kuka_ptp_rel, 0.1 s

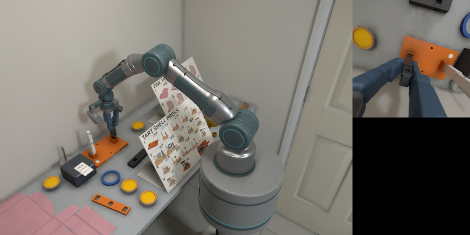R joints 13 55 74 0 50 7, 689 -149 122, 1 0 -100, 34 94 0, 19. Torso joints 310. Base. Camera -8 939 1119, 24 -76 -60, -96 -30 0

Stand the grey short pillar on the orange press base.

GRIP(0.0)
